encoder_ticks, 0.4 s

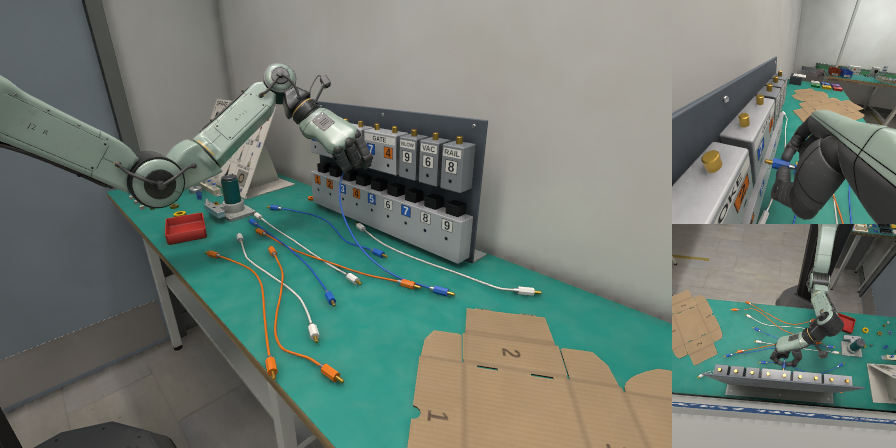R joints -25 43 79 -40 -96 92, 797 179 929, 46 15 -88, 32 -95 0, 1, tips 22 40 128, 24 68 131, 8 54 76, -14 52 67. Torso joints 528. Base. Camera 547 -690 1194, 19 89 -41, 97 -23 -5
1767,2536,2952,1589,954,3094,1,22,40,128,24,68,131,8,54,76,-14,52,67,528,0,0,2048

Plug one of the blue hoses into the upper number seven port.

1763,2542,2936,1582,957,3124,0,24,44,127,25,64,129,8,54,77,-14,52,68,528,0,0,2048
